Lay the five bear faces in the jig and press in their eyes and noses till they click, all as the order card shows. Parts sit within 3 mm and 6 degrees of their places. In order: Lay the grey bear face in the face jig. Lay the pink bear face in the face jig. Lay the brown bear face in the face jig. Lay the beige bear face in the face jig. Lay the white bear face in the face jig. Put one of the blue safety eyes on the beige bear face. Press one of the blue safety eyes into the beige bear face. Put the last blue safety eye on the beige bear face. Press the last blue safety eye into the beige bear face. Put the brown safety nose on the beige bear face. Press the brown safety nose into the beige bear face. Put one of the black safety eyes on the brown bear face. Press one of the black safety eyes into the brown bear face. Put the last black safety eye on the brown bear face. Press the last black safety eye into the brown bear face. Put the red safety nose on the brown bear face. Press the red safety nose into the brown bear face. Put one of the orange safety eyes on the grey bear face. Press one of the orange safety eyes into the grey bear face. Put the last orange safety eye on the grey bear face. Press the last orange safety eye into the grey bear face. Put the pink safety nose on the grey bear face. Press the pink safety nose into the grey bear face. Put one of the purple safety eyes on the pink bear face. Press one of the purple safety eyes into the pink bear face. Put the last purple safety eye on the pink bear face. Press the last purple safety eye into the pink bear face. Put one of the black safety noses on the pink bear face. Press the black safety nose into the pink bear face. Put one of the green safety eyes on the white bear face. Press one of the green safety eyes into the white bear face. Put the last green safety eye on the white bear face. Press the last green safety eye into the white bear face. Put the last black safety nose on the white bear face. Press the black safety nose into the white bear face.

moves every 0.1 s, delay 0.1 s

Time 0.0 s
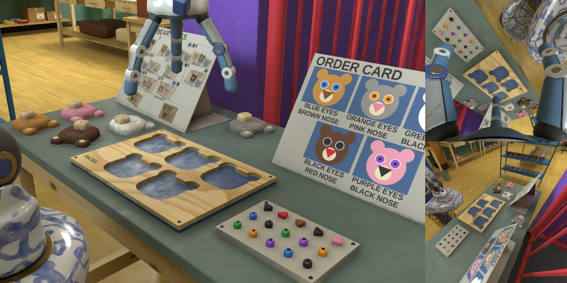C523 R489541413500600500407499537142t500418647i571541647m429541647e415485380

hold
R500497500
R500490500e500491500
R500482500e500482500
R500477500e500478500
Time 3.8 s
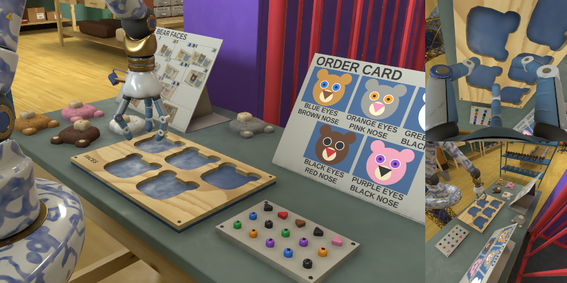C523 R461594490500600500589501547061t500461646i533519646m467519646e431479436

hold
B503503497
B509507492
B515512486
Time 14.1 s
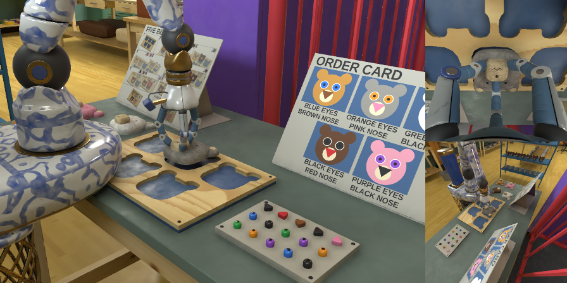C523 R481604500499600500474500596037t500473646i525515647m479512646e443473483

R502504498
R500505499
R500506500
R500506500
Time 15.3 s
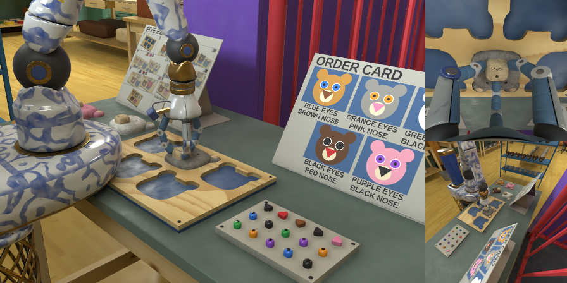C523 R482609499497600501473499596037t500474646i525515647m479512646e448475483

Rt501516494
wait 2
Rt500509497i487492495m510495496
Rt500501500i499499500m501499500
Rt500499500i501500500m499500500
Rt500499500i501500500m499501500
Rt500498500i501501500m499501500
Rt500498500i502501500m498501500
Rt500492500i507504500m491505500
Rt500490500i508504500m490506500
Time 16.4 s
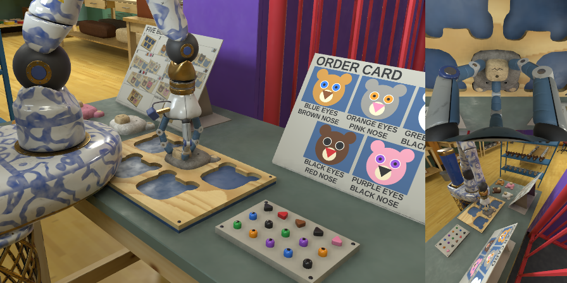C523 R482609499497600501473499596043t500470647i528517647m477514647e447475483

Ri505502499
hold
Rm498501500
hold
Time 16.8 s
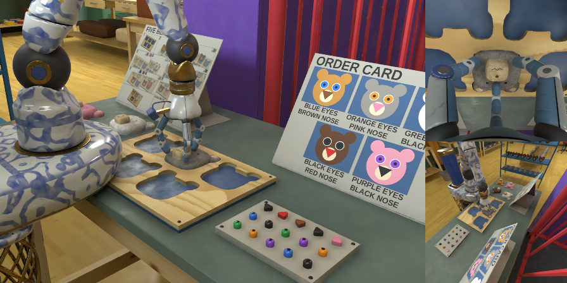C523 R482609499497600501473499596062t500461647i534520646m467519647e448475483

hold
R500499500
R500497500
R500495500
R500491500
R499483501499500498500
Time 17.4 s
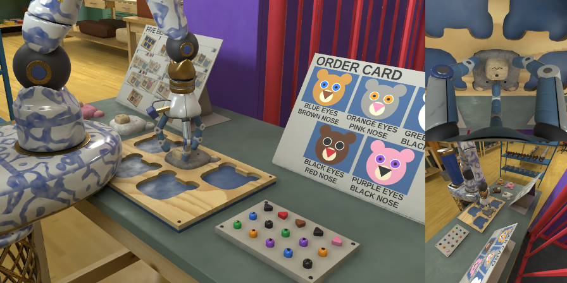C523 R482608499497600501473499596063t500460647i534520646m467520647e446475483

R496475509499502498500
R489471525500504499500
R483476542500508500500
R476487555500513500500
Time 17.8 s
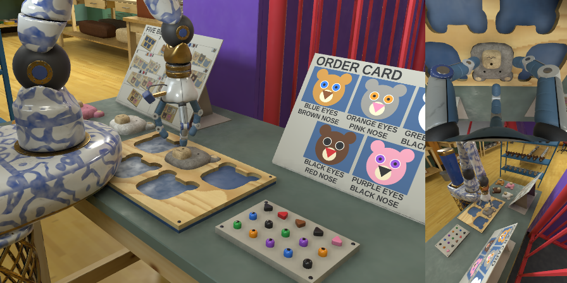C523 R480599504500600500475500597063t500460647i534520646m467520647e436471483

R470496561500517500500
R462500561501520500500
R456500556501521501500
R452500553501523501500
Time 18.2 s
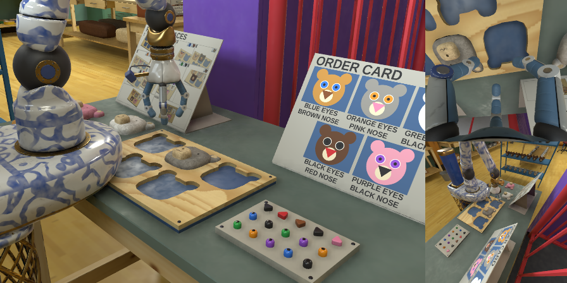C523 R467595528501600499499501600063t500460647i534520646m467520647e431470489

R450501551502525501500
R449501550502526501500
R448500549501526501500
R448500549501527501500
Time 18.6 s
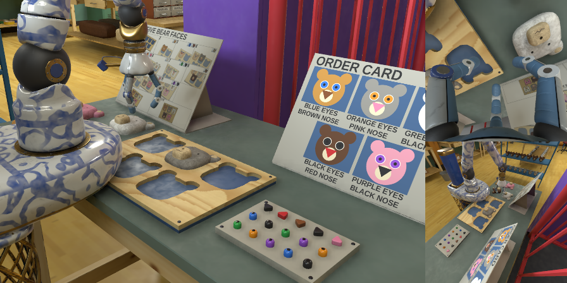C523 R445595549500600499534500594063t500460647i534520646m467520647e428472498

R447500550501527501500
R447500549501527501500
R447501549501526500500
R447501549502525500500
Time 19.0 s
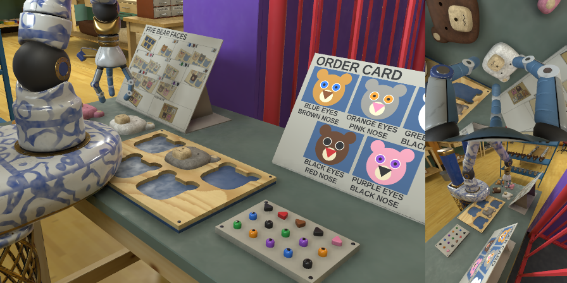C523 R420595572500600499572501570063t500460647i534520646m467520647e420478515

R448501549502524501500
R449500549501522501500
R451500546501520500500
R456501540501518500500
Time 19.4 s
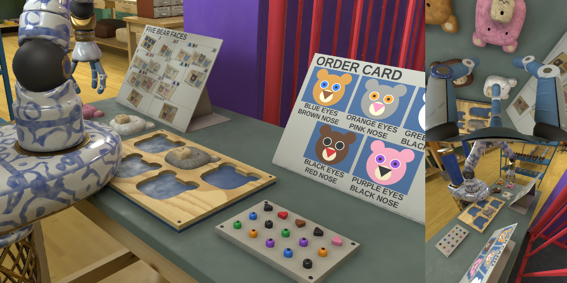C523 R400595590500600499589500545063t500460647i534520646m467520647e413484526

R466501531502514501500
R477501522502509501500
R488500512501504500500
R495500505
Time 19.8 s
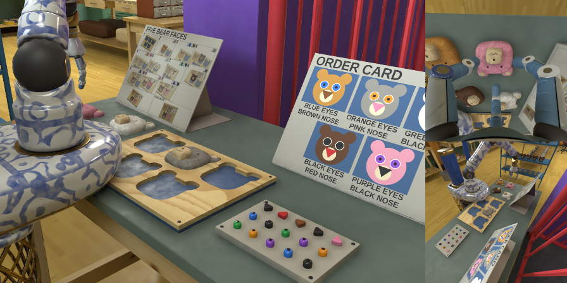C523 R384595604500600500597500525063t500460647i534520646m467520647e403494535

hold
hold
R501500500
hold
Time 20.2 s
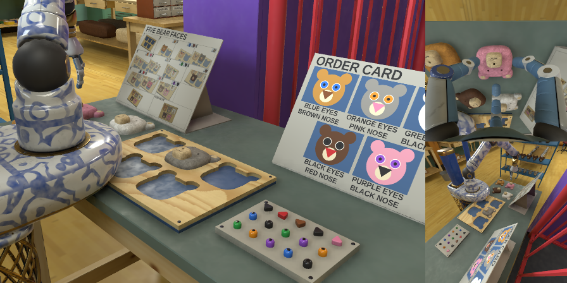C523 R384595605500600500597500525063t500460647i534520646m467520647e403494535

Rt500503499i498499500m502499500
R501503499500499500500i497498499m503498499
R501507497500498500500t500507498i492496498m508495498
R502516494500497500500t500500501i500500501m501499500
R503523492500497500500t500499501i501501501m498501501
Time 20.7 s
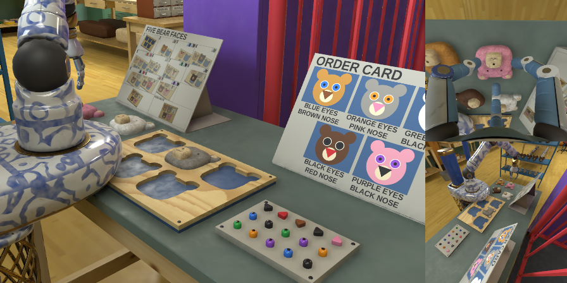C523 R384597604500600500597500526055t500464646i531518645m470518646e403494536

R502526494
R501526496500499500500
R501522497
R501514499
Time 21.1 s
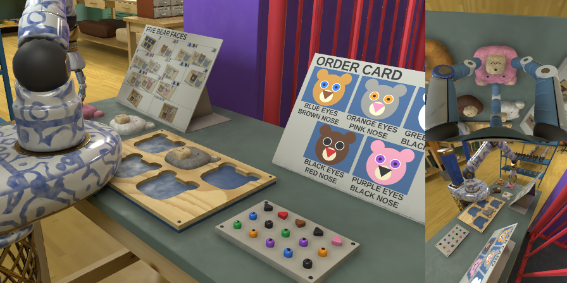C523 R385607602500600500596500529057t500463647i532519646m468518647e403497538

R500506500
hold
hold
hold
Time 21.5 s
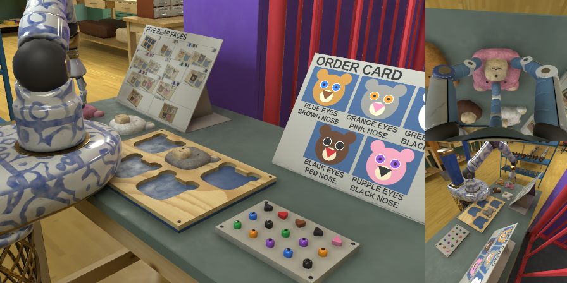C523 R385611601500600500596500529057t500463647i532519646m468518647e403498539

hold
Rt500503500i499499500m502499500
Rt500505500i496497500m504497500
Rt500505500m504497500
Rt500505500i496498500m504498500
Rt500505500i496498500m505498500
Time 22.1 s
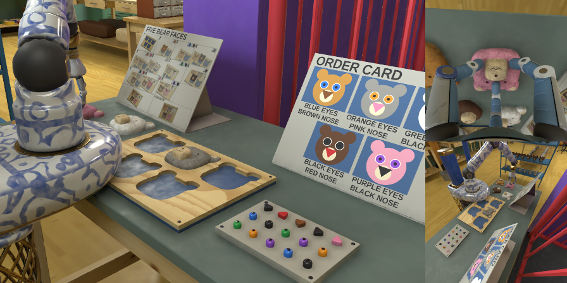C523 R385611601500600500596500529049t500469647i528516646m472516647e403498539

Rt500505500i496498500m504498500
Rt500503500i496498500m504497500
Rt500500499i501500500m504497500
Rm504498500
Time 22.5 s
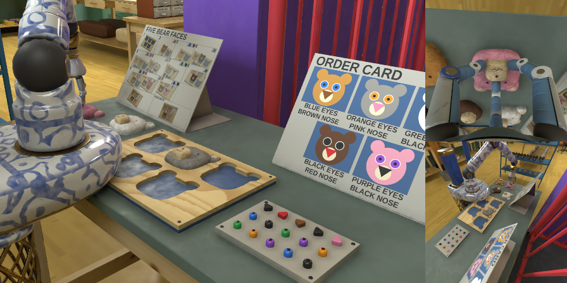C523 R385611601500600500596500529041t500471647i526516647m477513647e403498539

Rt500504499i496497499m503498499
Rt500512497i486492495m510494495
Rt500518493i478487490m519490490
Rt500516494i480488491m517490491
Rt500514495i482488492m516491493
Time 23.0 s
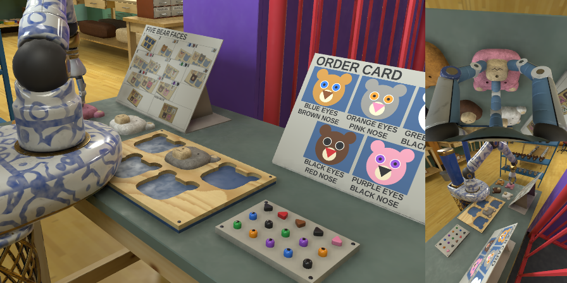C523 R385611601500600500596500529037t500474646i525515646m479512646e403498539

R500498500
R500493500
R501487499
R504476496500498500500
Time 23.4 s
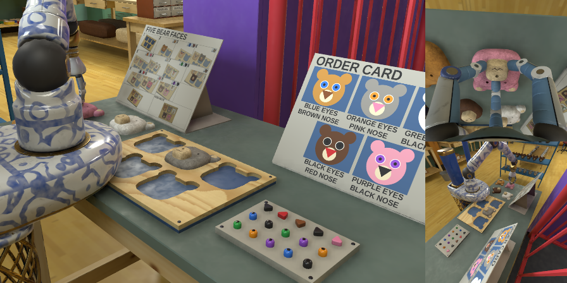C523 R385609601500600500596500529037t500474646i525515646m479512646e403498539

R508466492500497500500
R518467481500494500500t500515494i481487491m517492491
R530475471500490500500
R537485464499486500500t500517493i479486489m520490490
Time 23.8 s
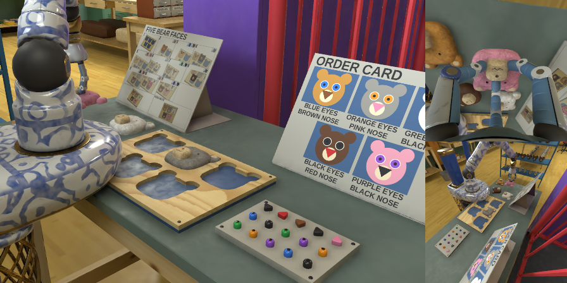C523 R391597596500600501593500536037t500474646i525515646m479512646e406490532

R538494461499484500500t500518492i476484488m521489489
R539499460499483500500t500519492i475484487m522489488
R540499460499482500500
R540500460499481499500
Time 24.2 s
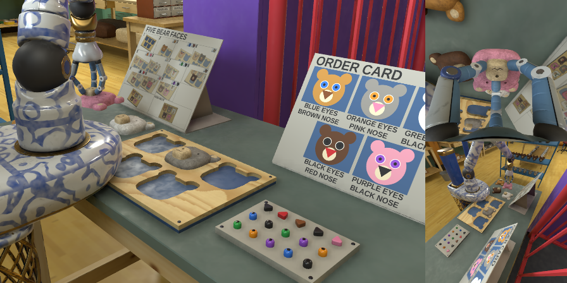C523 R407594580499600501582500557037t500474646i525515646m479512646e415480519

R539500460499480499500
R538500461499479500500
R539500460499479500500
R539500460499478499500
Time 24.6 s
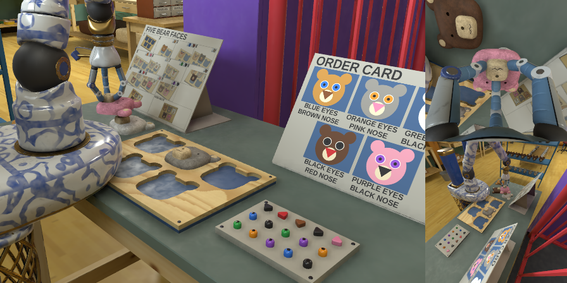C523 R427594561499600501558500581037t500474646i525515646m479512646e422473504

R539500461499478499500
R539500460499478499500
R539500460498479499500
R539500461499479499500
